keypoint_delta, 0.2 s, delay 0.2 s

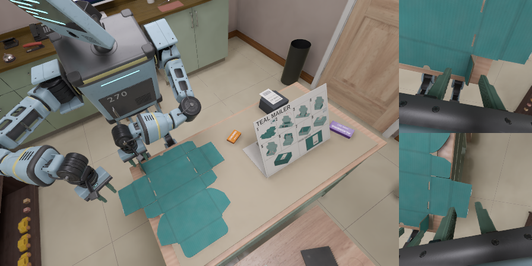R -432 730 275, 11 99 -8, -62 0 -78, 36. L -366 808 464, 1 100 0, -87 1 -50, 52. Base. Camera 917, -8 79 60, 100 10 0

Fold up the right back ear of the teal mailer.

R560531470478502488494503534 L584474504473500487525499517
